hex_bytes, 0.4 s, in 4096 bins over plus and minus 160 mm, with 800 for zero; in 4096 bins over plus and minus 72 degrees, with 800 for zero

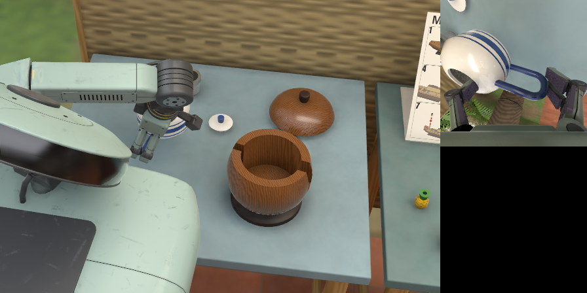R -125 1015 986, -26 89 38, -28 31 -91, 111. Base. Camera 1147, 2 73 68, 100 -3 0

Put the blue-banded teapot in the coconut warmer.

9A16CB4DC8FA8E0A8D33A800800800
